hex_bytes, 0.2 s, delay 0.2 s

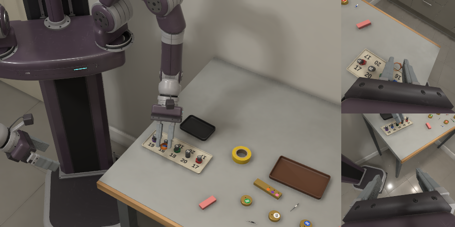R -363 1138 966, 65 73 20, 47 -18 -86, 94. L -27 1211 1078, -11 75 -66, -99 -1 15, 26. Camera 1283, 0 71 71, 100 0 0

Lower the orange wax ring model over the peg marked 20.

8058028048008008000007B96CF7F37F380882CBD7
